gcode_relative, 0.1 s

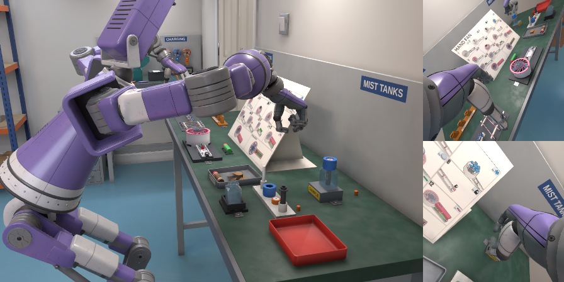R 587 -191 152, 2 -17 -98, 99 10 0, 6, tips 18 32 106, 18 62 108, 6 43 74, -10 40 66. L 339 401 187, 0 0 -100, -82 57 0, 96, tips 15 12 123, 21 -106 124, 4 -106 125, -13 -107 122. Base. Camera 127 -1183 480, 21 93 -31, 97 -22 -1

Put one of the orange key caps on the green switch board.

T1 G91 G1 X18.6 Y-17.3 Z-0.4 A0.0 B0.1 C4.0 S5.7
